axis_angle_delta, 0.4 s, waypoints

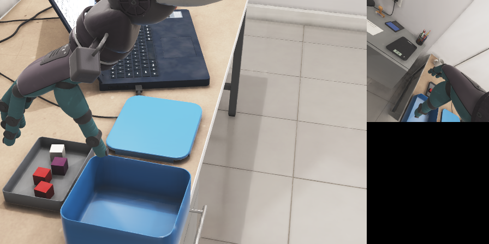R 664 -28 306, 0 0 -100, 100 0 0, 96, tips 15 -12 123, 21 106 124, 4 106 125, -13 107 122, -28 104 102. Camera 410 452 723, 15 -79 -59, -98 -21 2

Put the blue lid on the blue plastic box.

position: -0.3 -1.3 -0.5; rotation: -0.03 -1.00 0.00 4.4
